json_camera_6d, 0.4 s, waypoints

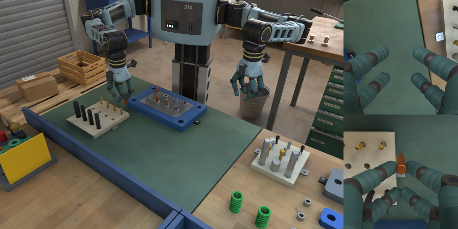R -195 -67 1082, -1 82 57, 79 36 -50, 7, tips 19 -11 131, 19 12 131, -19 6 130, -19 -6 130. L 258 -73 985, -1 82 58, 59 47 -66, 27, tips 18 21 131, 19 -22 131, -19 -21 131, -19 21 131. Base. Camera 1570, 1 -82 -57
{"right": {"position": [-0.195, -0.067, 1.082], "rotation": [0.613, -0.444, 0.654, 0.790, 0.356, -0.499], "gripper": 0.007, "thumb": [0.019, -0.011, 0.131], "index": [0.019, 0.012, 0.131], "middle": [-0.019, 0.006, 0.130], "ring": [-0.019, -0.006, 0.130]}, "left": {"position": [0.258, -0.073, 0.985], "rotation": [0.806, -0.337, 0.487, 0.592, 0.467, -0.657], "gripper": 0.027, "thumb": [0.018, 0.021, 0.131], "index": [0.019, -0.022, 0.131], "middle": [-0.019, -0.021, 0.131], "ring": [-0.019, 0.021, 0.131]}, "base": [0.000, 0.000, 0.000]}

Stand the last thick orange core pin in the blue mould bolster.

{"right": {"position": [-0.027, -0.092, 1.120], "rotation": [0.612, -0.449, 0.651, 0.791, 0.356, -0.498], "gripper": 0.000, "thumb": [0.019, -0.002, 0.127], "index": [0.019, -0.002, 0.125], "middle": [-0.019, -0.005, 0.125], "ring": [-0.019, 0.005, 0.124]}, "left": {"position": [0.259, -0.072, 0.985], "rotation": [0.806, -0.336, 0.487, 0.592, 0.467, -0.657], "gripper": 0.027, "thumb": [0.019, 0.021, 0.131], "index": [0.019, -0.022, 0.131], "middle": [-0.019, -0.022, 0.131], "ring": [-0.019, 0.021, 0.131]}, "base": [0.000, 0.000, 0.000]}
